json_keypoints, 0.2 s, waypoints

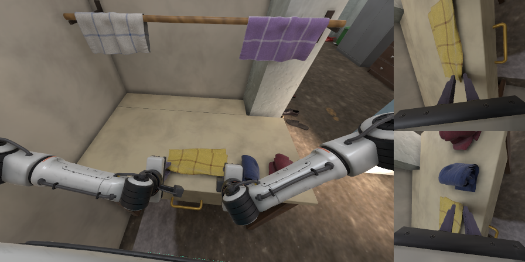R 412 -80 812, 63 -1 -77, -77 0 -63, 24. L 415 154 812, 63 0 -78, -78 1 -63, 24. Base. Head 6 49. Camera 148 8 1358, 66 7 -75, 10 -100 0
{"right": {"points": [335.7, -78.4, 905.1, 428.9, -80.0, 826.3, 394.5, -79.8, 798.2]}, "left": {"points": [338.9, 154.1, 904.8, 397.4, 154.3, 797.7, 431.7, 153.9, 825.6]}, "base": [0.0, 0.0, 0.000], "head": [0.099, 0.850]}

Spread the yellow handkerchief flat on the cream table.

{"right": {"points": [333.1, -79.1, 918.8, 424.6, -80.2, 837.6, 386.9, -79.8, 809.0]}, "left": {"points": [337.1, 155.1, 918.3, 390.9, 155.0, 808.5, 428.5, 154.7, 837.1]}, "base": [0.1, 0.0, 0.000]}
